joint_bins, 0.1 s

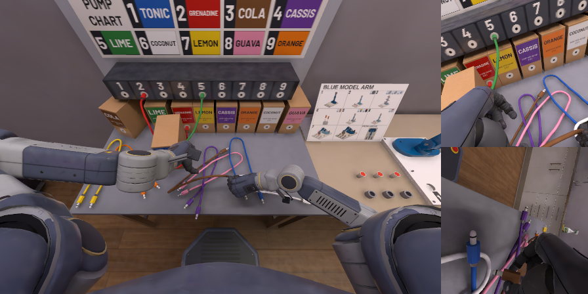R joints 80 51 -122 118 74 -42 -114, 345 -49 864, 66 38 -64, -61 77 -18, 4, tips 15 33 124, 16 59 125, 7 45 63, -10 42 56, -22 41 51. L joints 50 95 -104 141 40 -68 116, 353 83 993, 2 -34 -94, -100 -8 0, 26, tips 15 -18 124, 15 -75 125, 6 -44 74, -10 -41 66, -21 -39 59. Torso joints 595. Base. Head 0 55. Camera 105 0 1445, 57 0 -82, 0 -100 0

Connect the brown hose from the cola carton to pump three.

128 128 128 128 128 128 128 0 128 128 128 128 128 128 128 128 128 128 128 128 128 128 128 128 128 129 128 129 128 128 68 128 128 128 128 128 128 128 128 128 128 128 128 128 128 128 128 128 128 128 128 128
